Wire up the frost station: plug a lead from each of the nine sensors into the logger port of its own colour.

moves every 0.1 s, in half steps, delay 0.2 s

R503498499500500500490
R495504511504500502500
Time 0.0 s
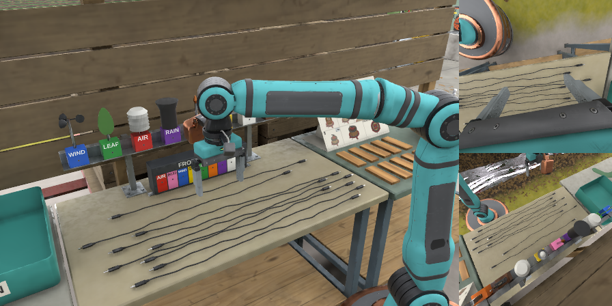C527 R491622447500600500415500447110

R478512529510500507481
R457526557519502512500
R439536579526502515490
R427544595531504518500
R420546603534502522491
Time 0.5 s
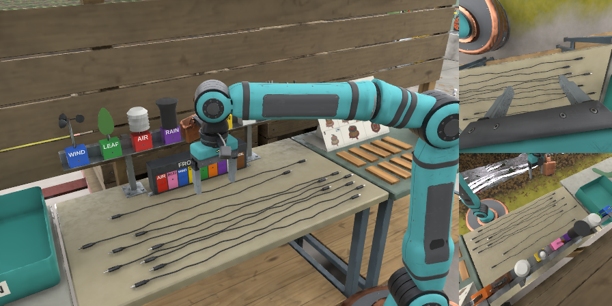C527 R483627456494599511415500448081

R419548607536502523500
R418548608537502524490
R418546608538504522500
R416546608538504522491
R417544606538502522500
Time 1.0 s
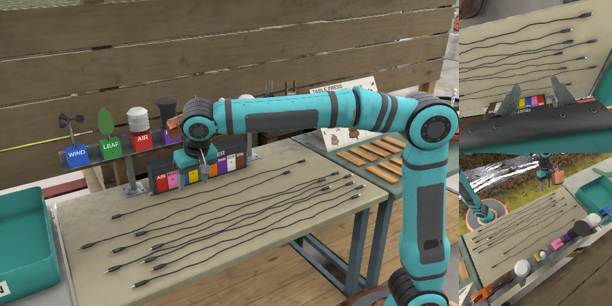C527 R466637477481592533414500450062

R419544607538502522490
R419544607538502522500
R419544605536502521490
R420544603536502521500
R424540600535502520491
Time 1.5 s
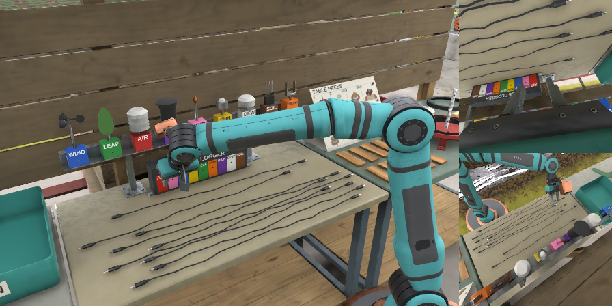C527 R448647500469576557413501451033

R434532585531502518500
R448524566524502515500
R469514543517500511500
hold
hold
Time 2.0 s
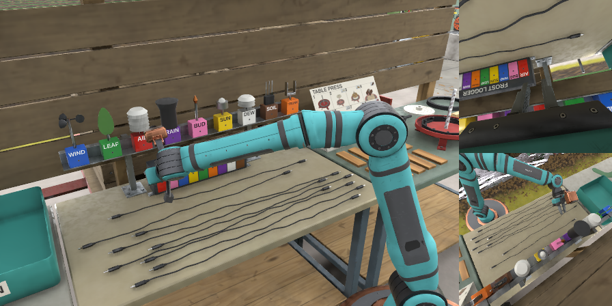C527 R434655517462559571412500453024

hold
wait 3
R503494499
hold
hold
hold
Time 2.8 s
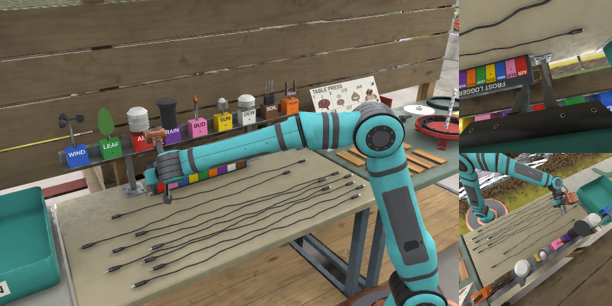C527 R434655518461557572412500452024

hold
R496500498500494500500
R489504499500484500500
R478510500500472500500
R470512501500464500500
R464516500500458500500
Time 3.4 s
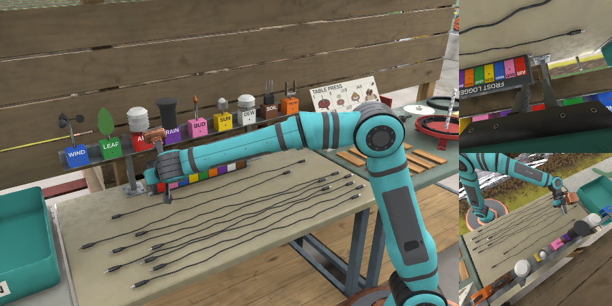C527 R432656518457557570415500448024

R462516499499456502500
R461518498499454502500
R462518499499454502500
R462518499500454500500
R463518497499454502500
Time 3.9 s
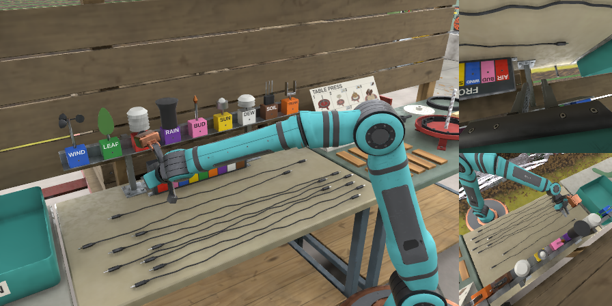C527 R424660518438558554435500424024

R466514496499456502500
R471514496499460502500
R474510498499466502500
R479510498500470500500
R480508499500472500500
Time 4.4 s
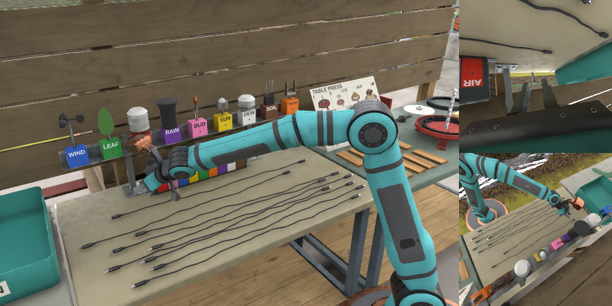C527 R416664517424558531462500407024

R481508497500474500500
R479510496499472502500
R478510495499470502500
R474512498500464500500
R471514496500460500500
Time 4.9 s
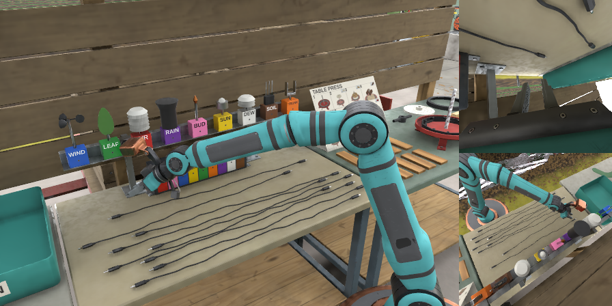C527 R411667517420558515482500402024

R469516495500456500500
R469514495499454502500
R470516493499454502500
R471516494499454502500
R472516497499456502500
